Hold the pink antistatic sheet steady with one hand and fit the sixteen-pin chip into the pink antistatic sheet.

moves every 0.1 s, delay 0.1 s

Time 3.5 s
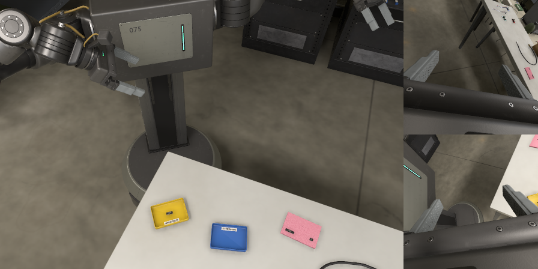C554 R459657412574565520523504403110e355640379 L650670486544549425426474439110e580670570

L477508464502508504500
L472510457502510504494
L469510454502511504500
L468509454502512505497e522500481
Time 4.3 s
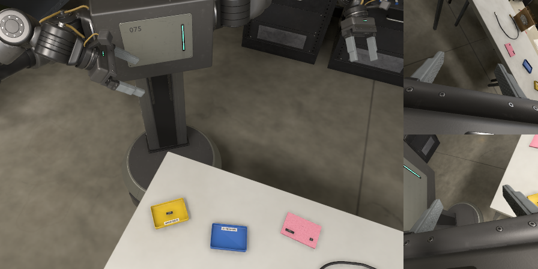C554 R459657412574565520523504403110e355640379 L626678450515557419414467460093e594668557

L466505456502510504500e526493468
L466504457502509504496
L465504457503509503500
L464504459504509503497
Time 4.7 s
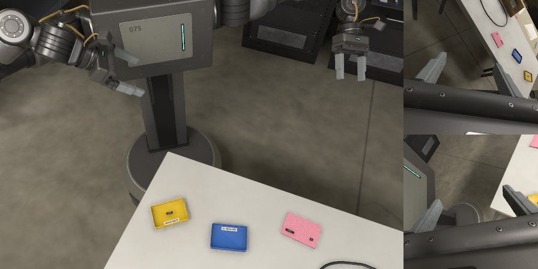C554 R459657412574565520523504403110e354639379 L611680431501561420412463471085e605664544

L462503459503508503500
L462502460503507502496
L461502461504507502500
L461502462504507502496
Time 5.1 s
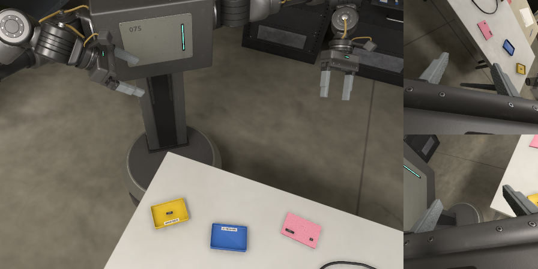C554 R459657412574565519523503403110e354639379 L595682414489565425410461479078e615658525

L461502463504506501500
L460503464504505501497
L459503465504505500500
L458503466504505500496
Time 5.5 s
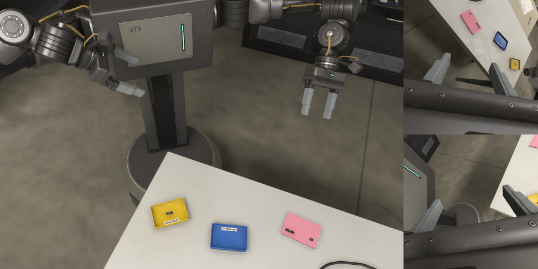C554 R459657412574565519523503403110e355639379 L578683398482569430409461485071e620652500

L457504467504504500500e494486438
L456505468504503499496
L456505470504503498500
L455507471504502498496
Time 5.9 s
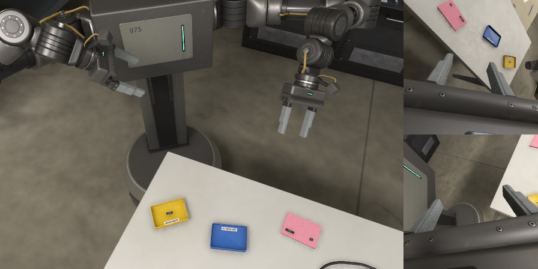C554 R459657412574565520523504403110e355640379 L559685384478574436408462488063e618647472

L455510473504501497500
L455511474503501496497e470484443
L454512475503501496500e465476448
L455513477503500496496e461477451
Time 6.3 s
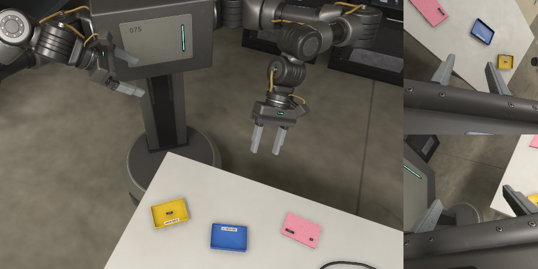C554 R459657412574565520523504403110e355640379 L540690372481578441406467488056e607641446

L455515479503500495500e455483451
L454517480503499494500e450483453
L454519481502499494500e446485457
L455519482502498494500e443485462
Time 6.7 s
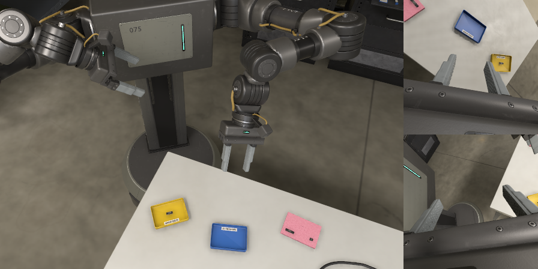C554 R459657412574565520523504403110e355640379 L520697363487582445404475485052e588633425

L456520483502498494500e438488465
L456521485502498493497e436495468
L456523486502498493500e432498473
L455524486501497493500e428499478
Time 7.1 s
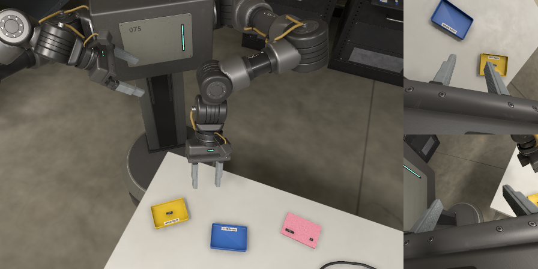C554 R459657412574565520523504403110e355639379 L501706356497585447403486482052e561628409

L456524486501497492500e429504483
L457524488501497492500
L466519491501498494500
L475514493501499496500
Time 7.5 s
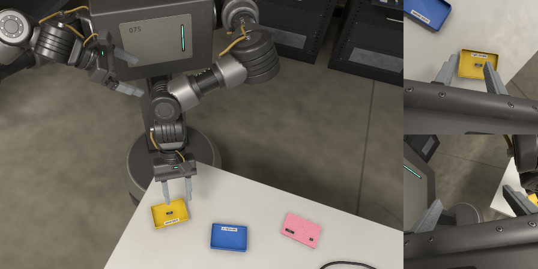C554 R459657412574565520523504403110e355640379 L482716350509586449403497477049e531630402

L489507496
L497502500
L500500501
L500500501500500500500
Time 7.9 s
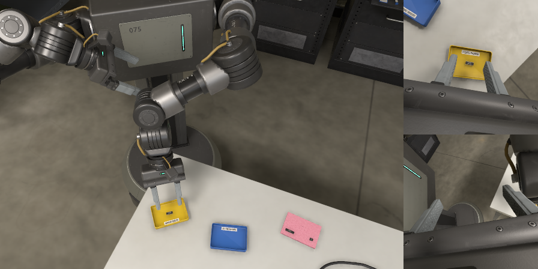C554 R459657412574565520523504403110e355640379 L477719349512586450403500477049e521634401

L500500500
hold
L500501500500500500491
L500506498
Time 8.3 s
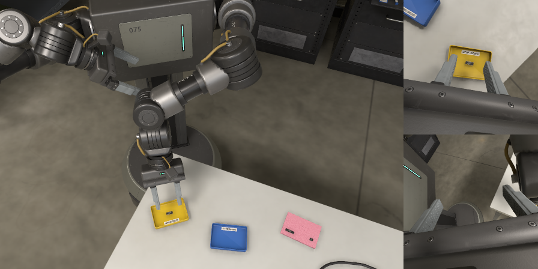C554 R459657412574565520523504403110e355640379 L477719349512586450403500477049e521634401

L500513496500499500479
L499518496
L499519496
L500516497
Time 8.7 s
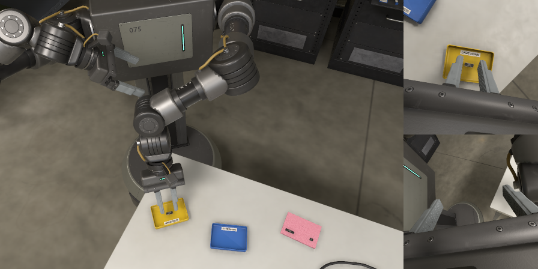C554 R459657412574565520523504403110e354640379 L477725347513586450403500476028e520638400

L500511499
L500508500
L501505500
L501503500
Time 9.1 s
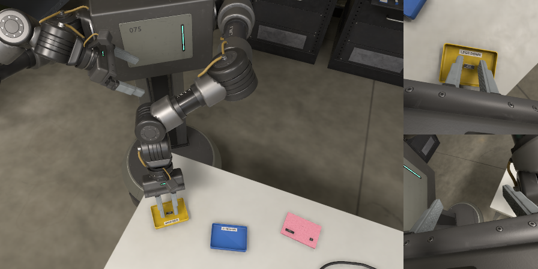C554 R459657412574565520523504403110e355640379 L477730346513586450403500476028e519642399

L500501500
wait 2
L500499501
L500499501500500500472
hold
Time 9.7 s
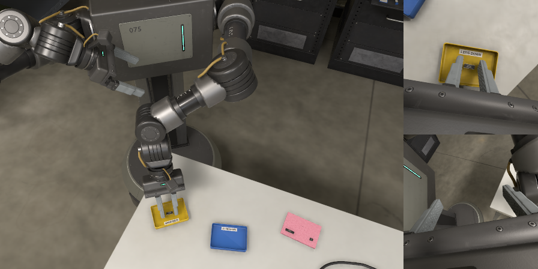C554 R459657412574565520523504403110e355640379 L477730347513586450403500476028e519642399

hold
hold
hold
hold
R509510500502501502493 L504486500500502500500
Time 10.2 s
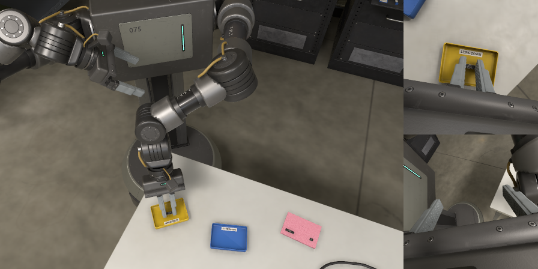C554 R459657412574565520523504403110e355640379 L477730347513586450403500476018e519642399

R519520498504502504482 L509474499500504500500
R529528495504502504500 L524471498500506500500
R536533490504503504483 L539476496500509500500
R538533483502504503500 L550486495501511501500
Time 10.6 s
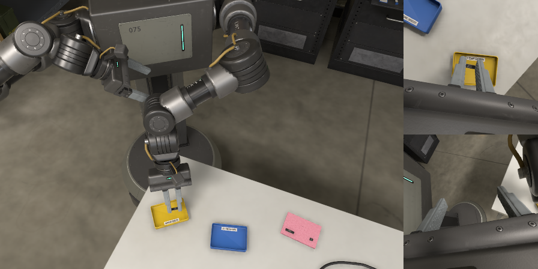C554 R468666410571567521520510402085e363642374 L484720346509585449401501483018e526636400

R538528476500505501489 L553495495501511501500e561492512
R537524471499506499500 L553499496500510500500
R535521468497507497489 L552500496500510500500
R535519465496507495500 L552500496500511500500
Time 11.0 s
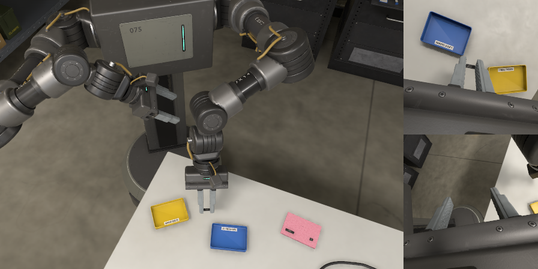C554 R484678400572568517513511401062e379651368 L506718344501586448400500499018e552632405

R536518464496507494488 L553500496500511500500
R537518463496508494500 L554500496500510500500
R537518464496509494489 L554500496500510501500e543504526
R537519464496509495500 L554500496500511501500e539503527
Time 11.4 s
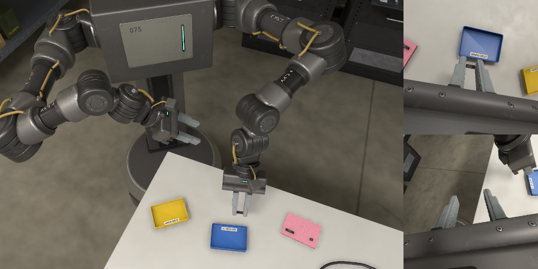C554 R500686384578563506503505400039e389661367 L529718342493586449401500514018e574634414

R538519465496509495488 L554499496500511500500
R539521467497509495500 L554500496500511500500
R539522468497510495489 L554501496500511500500
R538523470498510496500e527521505 L552506496499510500500
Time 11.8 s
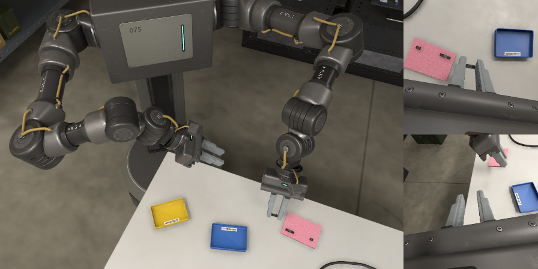C554 R516695370582557493491501400016e400671367 L552718340484586451405499530018e589636425

R538523472498510496488e528519506 L550510496499510500500
R538525474498511496500 L539513497500508500500
R539525475499511497500 L526514499500506499500
R538526476499510497500 L512509499
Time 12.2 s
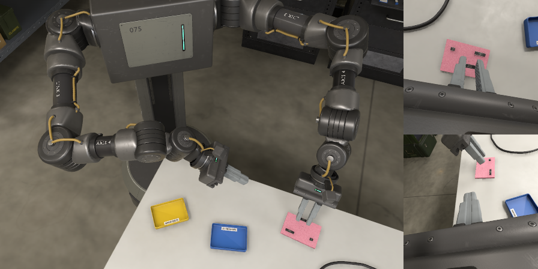C554 R533706359582553480477500403000e412680369 L571723338477586454410499543018e595641430

R538527477499511497500 L504503500
R538527478499511498500
R538527480499510498500
R531521483499509498500 L499500500
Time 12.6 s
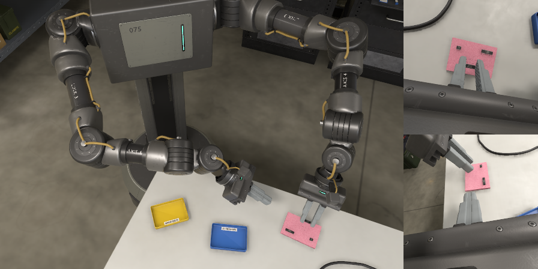C554 R549717349580551468463500407000e428686375 L573724338477586454410500544018e596642430

R522515488500507499500
R511507493
R503502497
hold
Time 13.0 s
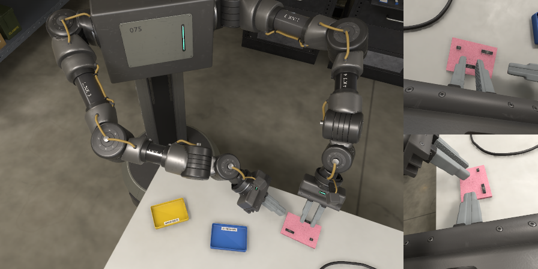C554 R558723345578550462456500410000e440688381 L573724338477586454410500544018e596642430

hold
hold
R508503495
R515507492
R515510493
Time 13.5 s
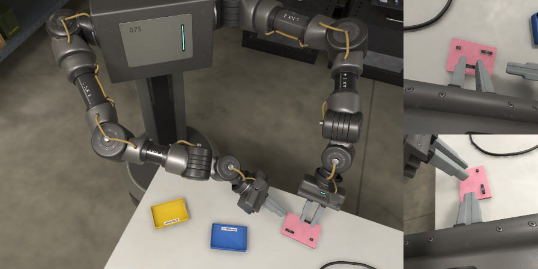C554 R559724344578550462456500410000e442688382 L573724338477586454410500544018e596642430

R509513495
R504511498
R501508499
R500505500
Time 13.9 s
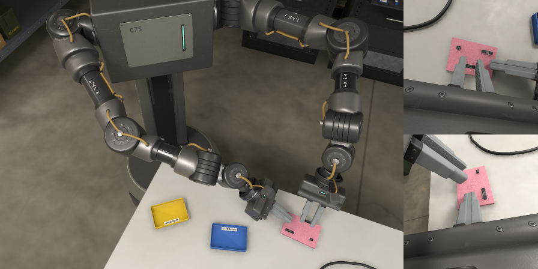C554 R563729342578550462456500410000e448688385 L573724338477586454410500544018e596642430

R500503500
hold
hold
L498503498
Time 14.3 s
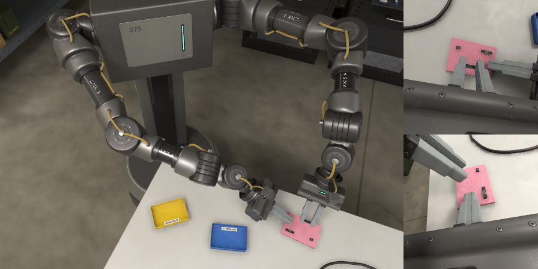C554 R564730342578550462456500410000e449689386 L573724338477586454410500544018e596642430

R499503500 L496507496
L495509495500501500500
L495510495
L497508497
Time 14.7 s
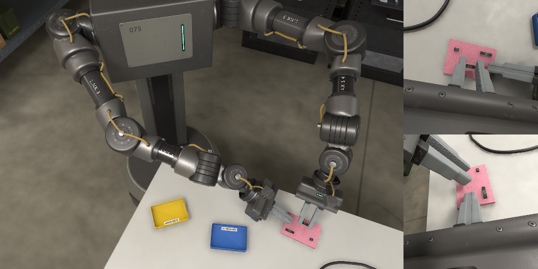C554 R563730342578550462456500410000e449689386 L572726337477586454411500545018e594644428

L499505499
L500502500
hold
hold
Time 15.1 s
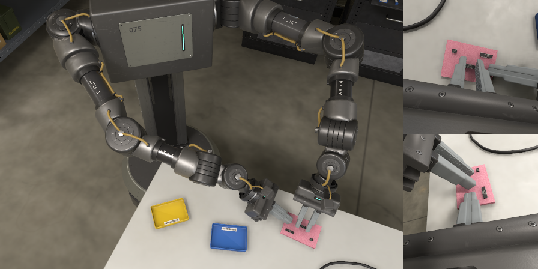C554 R563730342578549462456500410000e449689386 L571729336477586454411500545018e594646427

L500502499
L500503499
L500503500
L500502500
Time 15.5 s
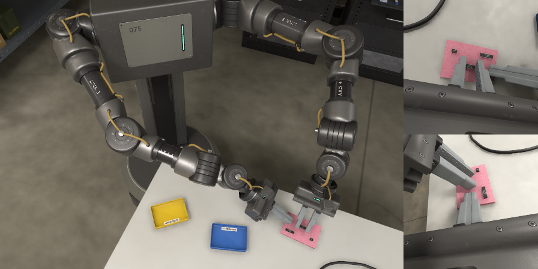C554 R563730342578549462456500410000e449689386 L571730336477586454411500545018e594646427

L500503500
L500503499
L500503499
L500503499
hold
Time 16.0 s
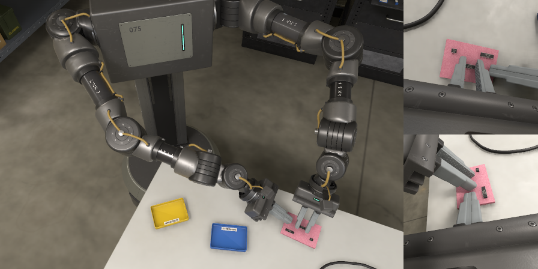C554 R563730342578550462456500410000e449689386 L571730336477586454411500545018e594647427

hold
L500502500
L500501500500500500515
L500501500501500500507
hold
L500501500500500500500
L500499499
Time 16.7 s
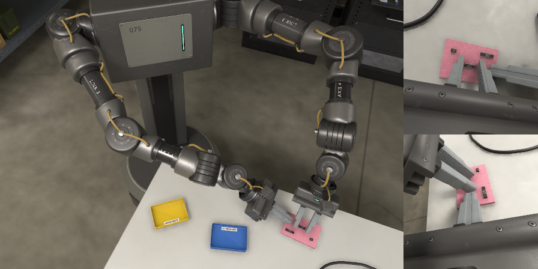C554 R563730342578549462456500410000e449689386 L571730336477586454411500545025e593647427

L500495499
R499502500 L501490500
R498498500 L502485501
R497493501500500501514 L504480501500500500515
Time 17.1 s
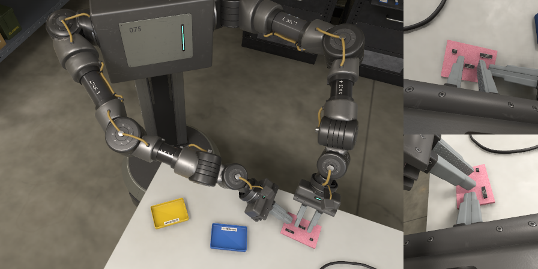C554 R563730342578550462456500410000e448689386 L571728337477586454411500545025e594645427

R494486503500500500508 L509470503
R491480505500500500524 L513461505500500500528
R486472507 L516456506
R482466509500500500535 L517457506500500500512
